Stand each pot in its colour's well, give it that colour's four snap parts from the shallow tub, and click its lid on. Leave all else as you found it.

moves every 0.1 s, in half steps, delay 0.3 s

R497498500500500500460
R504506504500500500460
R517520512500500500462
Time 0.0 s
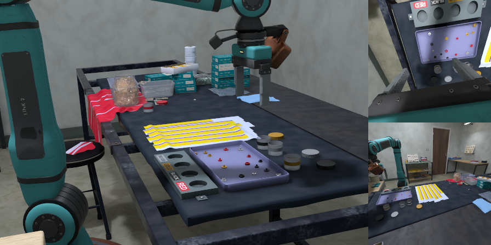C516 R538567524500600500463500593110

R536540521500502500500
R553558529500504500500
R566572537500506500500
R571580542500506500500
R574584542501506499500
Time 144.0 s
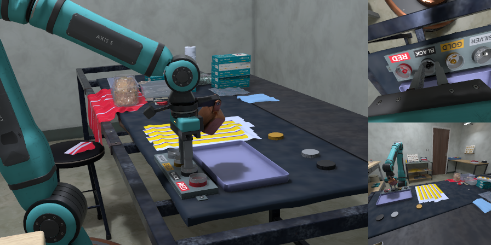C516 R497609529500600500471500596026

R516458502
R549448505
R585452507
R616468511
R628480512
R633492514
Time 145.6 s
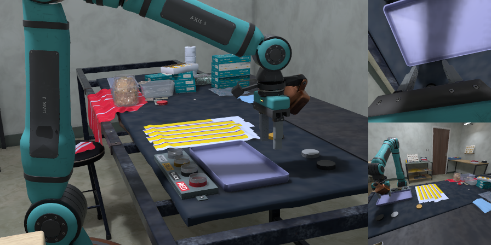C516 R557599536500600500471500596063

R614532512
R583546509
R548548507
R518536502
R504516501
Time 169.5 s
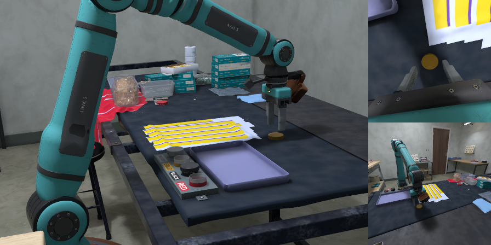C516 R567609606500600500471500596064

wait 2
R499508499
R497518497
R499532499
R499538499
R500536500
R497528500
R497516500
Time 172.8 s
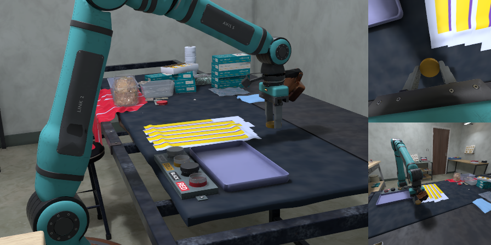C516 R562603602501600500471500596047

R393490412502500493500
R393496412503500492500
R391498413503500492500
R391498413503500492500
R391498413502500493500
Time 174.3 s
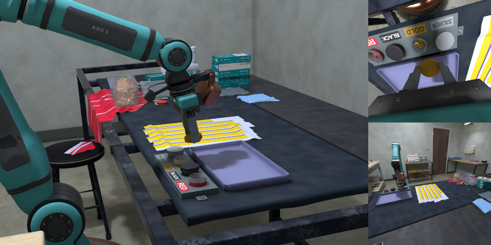C516 R498600549518598506471500596047

hold
hold
hold
hold
R499502499
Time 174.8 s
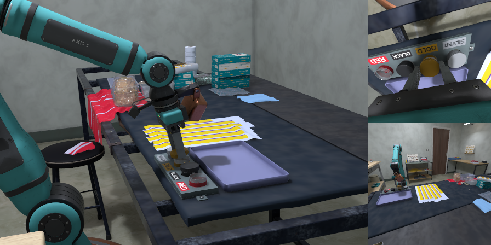C516 R492606544519598505471500596047

R499506499
R500510500
R503510500
R507506502
R510504502
R508502503499500504500
R506504503497500511500
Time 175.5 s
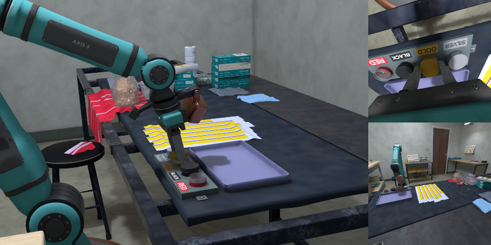C516 R492608544519598505471500596047

R503506500495500518500
R500506500492500524500
R499506499492500527500
R497506500494500523500
R496510499
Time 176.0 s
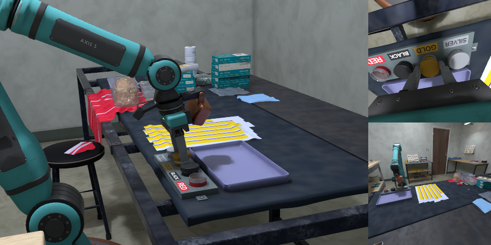C516 R494609544512599504471500596047

R496510499498500507500
R496512499
R497516500
R497520500
R497524500
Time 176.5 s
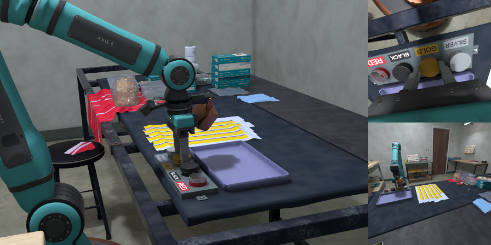C516 R494611544500600500471500596047

R500498500
R499498499
hold
hold
hold
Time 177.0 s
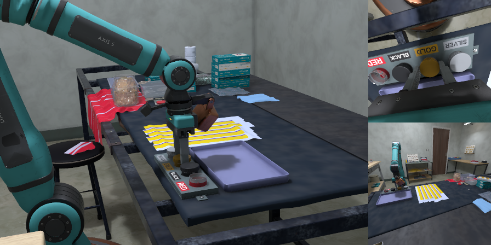C516 R494611544500600500471500596047

hold
R497500500500500500517
R496500499
hold
hold
hold
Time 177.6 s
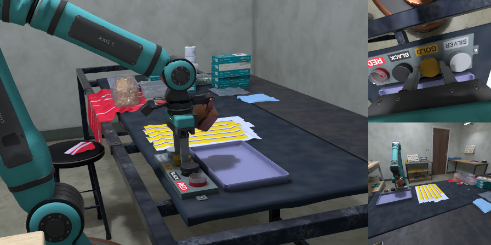C516 R493611544500600500471500596064

hold
R499474504
R498450516
R493436551
R487440587500496500500
R485456620500488500500
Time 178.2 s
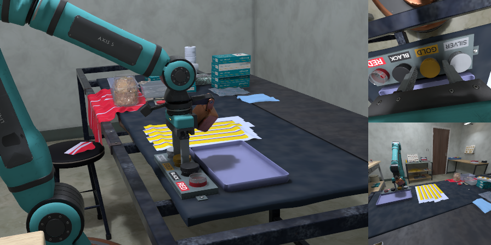C516 R493609545500600500471500596064

R482472637500480500500
R482486645500474500500
R482496648501472501500
R482498648503472500500
R482500648503470500500
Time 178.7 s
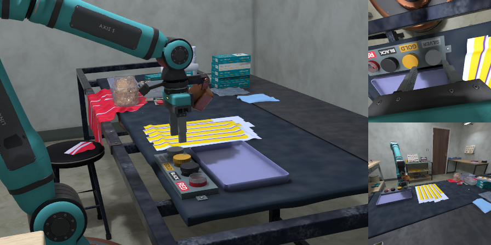C516 R491599565500600499464501593064

R480498650503470500500
R480500650501470501500
R480500650501470501500
R482500648501468501500
R482500648503468500500
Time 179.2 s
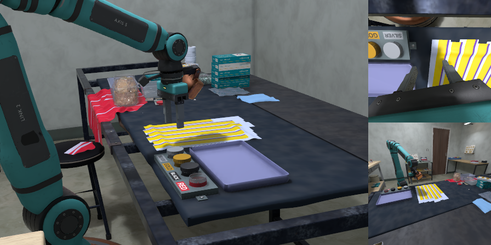C516 R487599596500600499445501584064

R482500648503468500500
R482500648503468500500
R482500648501468501500
R483500650501468501500
R483500650501468501500
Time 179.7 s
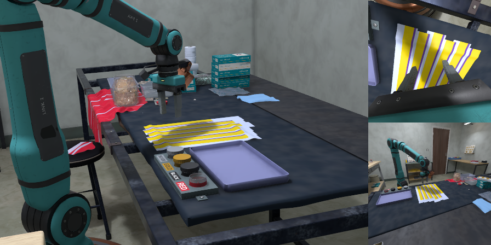C516 R483599626500600499428501569064

R482500648503470500500
R483498647503470500500
R483498647503468500500
R483498647501468501500
R483500647501468501500
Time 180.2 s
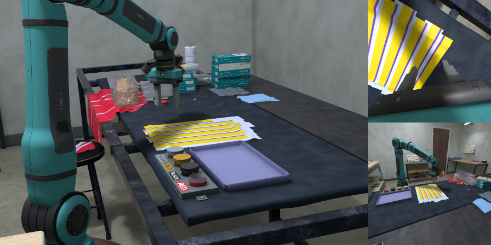C516 R479599657500600499414501552064

R483500647501470501500
R483500647503470500500
R482498645501470499500
R482498645501470499500
R482498645500470500500
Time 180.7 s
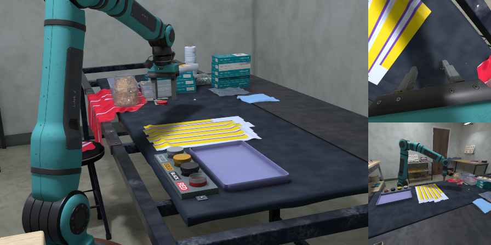C516 R475599688500600499405500531064

R482500645501472501500
R483504644501472501500
R483516641501476501500
R483530630501480499500
R487544596
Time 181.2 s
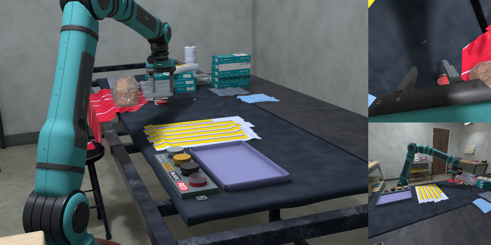C516 R471600719500600499401500510064

R490550556
R497536523501498501500
R500518506
hold
hold
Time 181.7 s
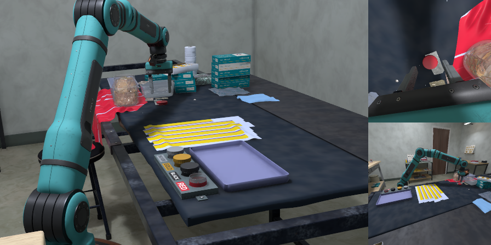C516 R469608740501600499400501499064

R499498499
hold
R499502499
R500512497
R500524497
R500536497
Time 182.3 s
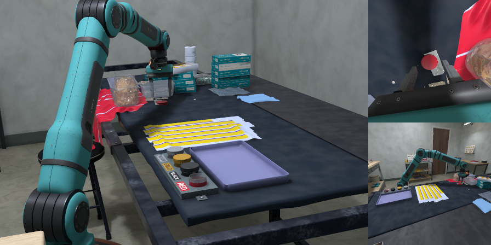C516 R469609741500600500400500499064

R500536497
R500530497
R499520496
hold
hold
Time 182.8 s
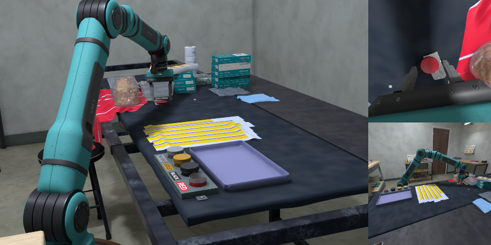C516 R469616741500600500400500499064

hold
R499496499500500500460
R499496499500500500460
R499496499500500500460
R499496499501500499490
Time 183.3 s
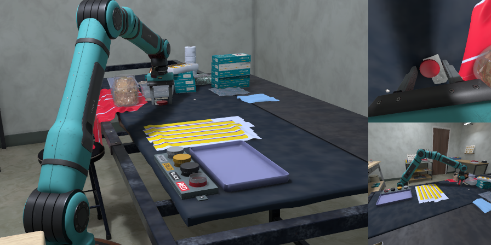C516 R469618741500600500400500499060

R499496499501500499490
R500496497500500500490
hold
hold
hold
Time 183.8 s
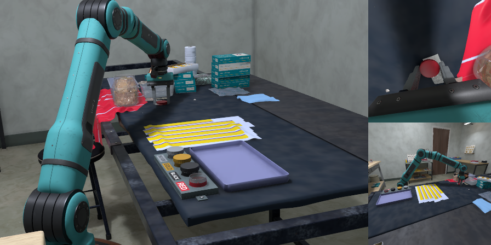C516 R469618741500600500400500499047

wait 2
R499474499
R500448494
R502416476
R505400451501502499500
R509408417501506499500
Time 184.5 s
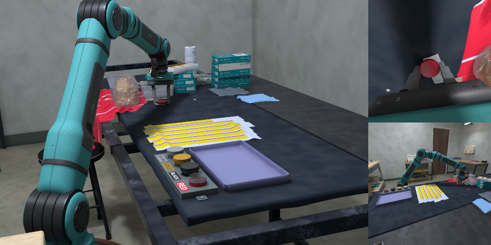C516 R469615741500600500400500499047

R513428390501512499500
R517458370501518499500
R517478362501520499500
R518490357503522497500
R517494356503524497500
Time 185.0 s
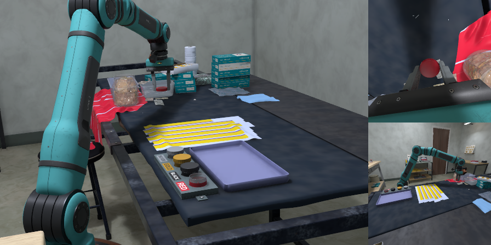C516 R471599724501600501400501504047

R517496356503524497500
R517496356503524497500
R518498357503524497500
R518496357503524497500
R518496357503524497500
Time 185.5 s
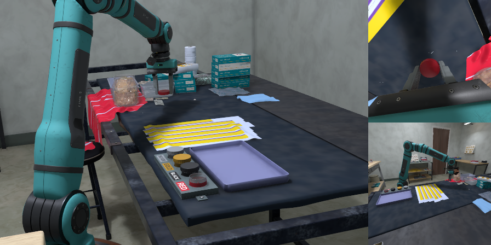C516 R475598695502600503402502521047

R517496356503524497500
R517496356501524496500
R518498355501526496500
R518498357501526496500
R518498357503526497500
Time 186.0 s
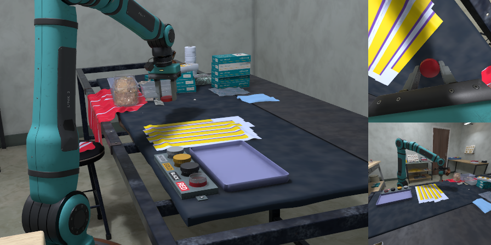C516 R480598665505600505407502538047

R518496357503526497500
R517496356503526497500
R517496356503526497500
R518498357503526497500
R518498357503524497500
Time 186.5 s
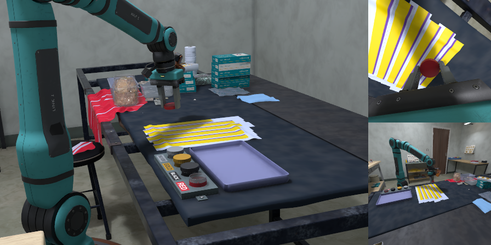C516 R484598636508599506416503555047

R518498357501524496500
R518498357500526497500
R518496357500526497500
R520496356503526497500
R520496356503526497500
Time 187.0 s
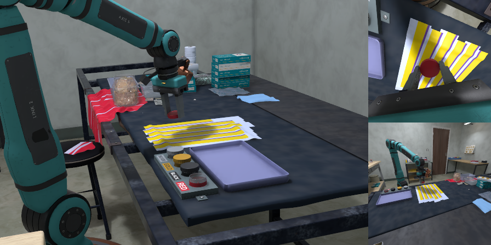C516 R488598606511599507428503569047

R518498355501524496500
R518498357501524496500
R518498357500524497500
R518496357500524497500
R520496359500524497500
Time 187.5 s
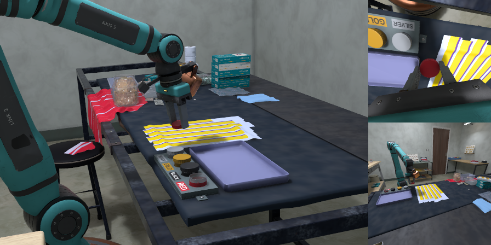C516 R493598577513599508441502581047

R518496360501524496500
R518496363501524496500
R518498363500524497500
R518498363500522497500
R520500362500522497500
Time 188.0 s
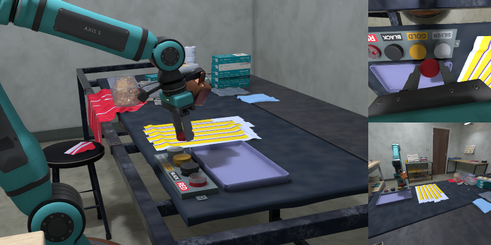C516 R497598548516598508457500590047

R518508363500518497500
R518520366499512499500
R515536391
R510546427
R505540462
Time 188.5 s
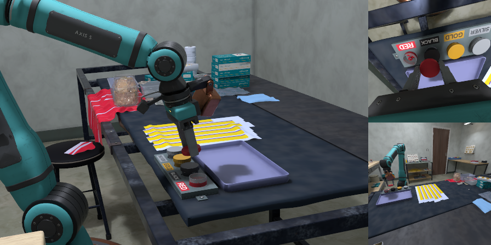C516 R501600520519598507470499595047

R503524483
hold
hold
hold
hold
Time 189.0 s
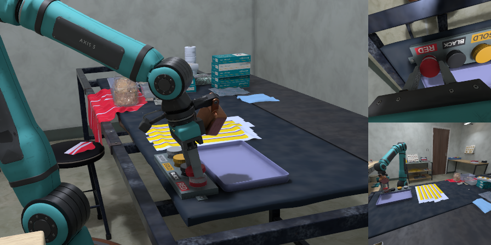C516 R502607511519598506470500596047

R497500500
R497506500
R500510500
R504508501
R508506503
R508502503500502503500
R507504502500502506500
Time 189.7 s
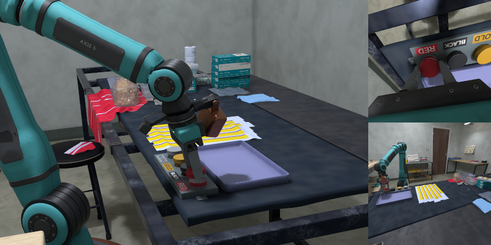C516 R503608511519598506470500596047

R504504501496500513500
R501504499494500520500
R500506500492500524500
R499508499494500525500
R497510500494500520500
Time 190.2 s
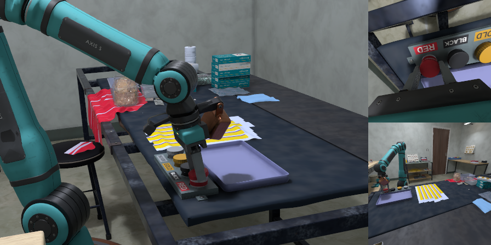C516 R504609511514599504471500596047

R496510499
R496512499
R497514500
R499518499500500500500
R499522499
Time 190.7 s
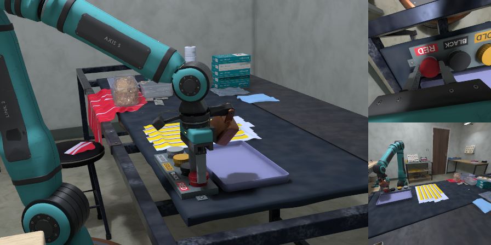C516 R504611511500600500471500596047

R499526499
R500528500
R500498500
hold
hold
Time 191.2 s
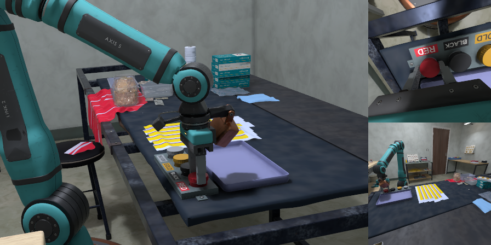C516 R504611511500600500471500596047

hold
hold
hold
R499498499500500500500
hold
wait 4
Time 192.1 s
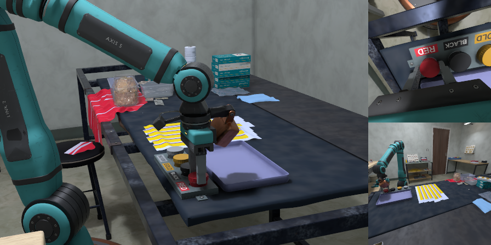C516 R504611511499600500471500596047

hold
hold
R499498499500500500517
hold
hold
R499498501
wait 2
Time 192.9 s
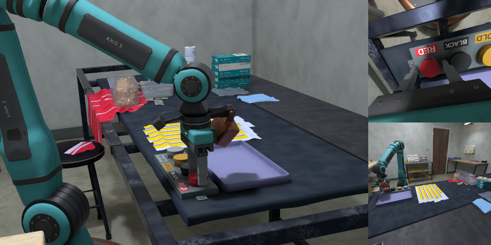C516 R504611511499600500471500596064

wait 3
R499482499500500497500
R499464499
R499436499
R499416501
R499402501
R499400501
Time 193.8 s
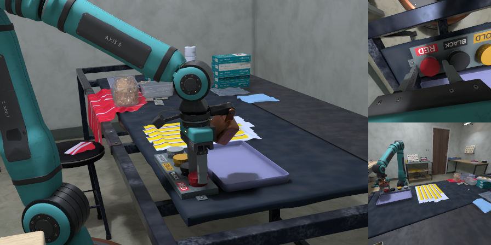C516 R504608511500600500471500596064

R497414500
R499436499
R499460499
hold
hold
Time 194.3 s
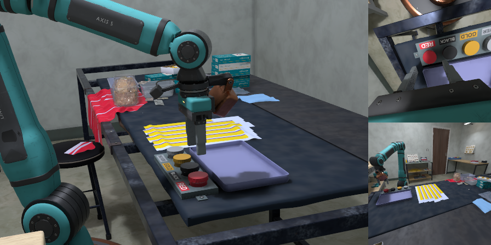C516 R504589511501600500471500596064

hold
hold
hold
hold
R499500501
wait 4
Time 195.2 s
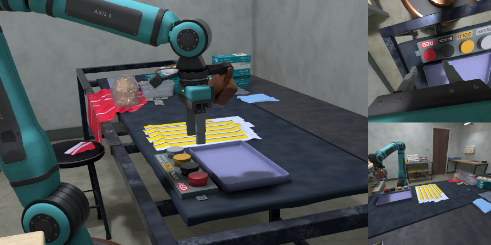C516 R504586511500600500471500596064

hold
hold
hold
hold
hold
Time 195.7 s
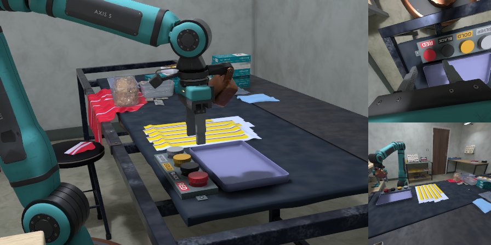C516 R504586511500600500471500596064

hold
hold
hold
hold
hold
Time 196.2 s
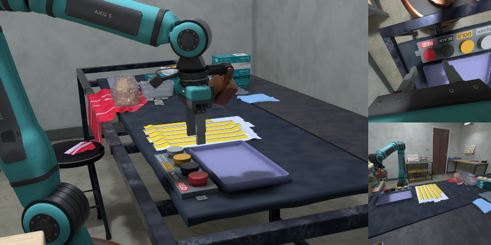C516 R504586511500600500471500596064

done
